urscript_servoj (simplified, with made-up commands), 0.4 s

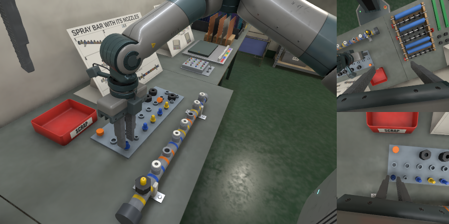R joints 109 14 -116 103 -76 66 76, 553 -9 49, 0 0 -100, 12 -99 0, 26. L joints 125 37 -103 92 -62 98 -126, 594 222 319, 0 0 -100, 0 100 0, 128. Torso joints 563. Base. Camera 243 244 470, 45 -65 -61, -77 -63 10
right: servoj([1.8950, 0.2437, -2.0223, 1.8045, -1.3311, 1.1475, 1.3188])
right: rq_move(204)
left: servoj([2.1782, 0.6466, -1.7909, 1.6096, -1.0883, 1.7086, -2.1983])
left: rq_move(0)
set_torso([0.563])
set_base([0.000, 0.000, 0.0000])

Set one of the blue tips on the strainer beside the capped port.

right: servoj([1.8745, 0.2403, -2.0351, 1.8043, -1.3560, 1.1312, 1.3282])
set_base([0.000, 0.000, 0.0004])
